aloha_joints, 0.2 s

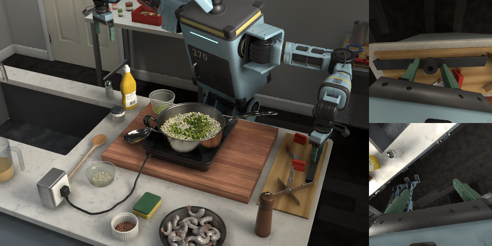R joints 27 105 4 111 110 -98 22, 339 -486 249, 0 0 -100, 0 -100 0, 110. L joints 107 120 -100 104 -92 80 -99, 180 664 43, 1 0 -100, 99 12 1, 54. Torso joints 478. Base. Camera 1527 1280 1152, -58 -59 -57, -71 70 0
[1.861, 2.096, -1.745, 1.823, -1.609, 1.395, -1.723, 0.49, 0.474, 1.837, 0.074, 1.944, 1.914, -1.714, 0.385, 1.00, 0.478, 0.000, 0.000, 0.000]

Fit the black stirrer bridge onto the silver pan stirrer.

[1.859, 2.095, -1.752, 1.822, -1.611, 1.385, -1.722, 0.49, 0.473, 1.837, 0.075, 1.944, 1.914, -1.714, 0.385, 1.00, 0.479, 0.000, 0.000, 0.000]
